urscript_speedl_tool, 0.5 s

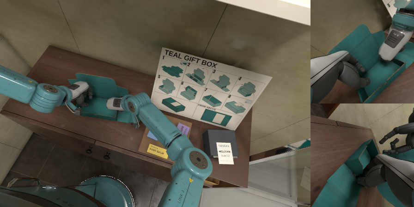R -104 779 348, 5 94 35, -99 0 15, 0, tips 15 41 124, 17 51 126, 6 46 63. L -221 697 335, 11 99 -4, -25 -1 -97, 12, tips 15 -28 124, 15 -66 125, 7 -44 74. Base. Camera 797, 8 90 43, 100 -8 0

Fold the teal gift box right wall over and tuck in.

speedl(in_tool([0.000, 0.000, 0.000, 0.00, 0.00, 0.00]), a=5) # right
rq_move(255) # right
set_thumb([0.000, 0.000, 0.000]) # right
set_index([0.000, 0.000, 0.000]) # right
set_middle([0.000, 0.000, 0.000]) # right
speedl(in_tool([0.001, -0.030, 0.122, -0.01, -0.02, -0.15]), a=5) # left
rq_move(222) # left
set_thumb([0.000, 0.000, 0.000]) # left
set_index([0.000, 0.000, 0.000]) # left
set_middle([0.000, 0.000, 0.000]) # left
set_base([0.000, 0.000, 0.000])
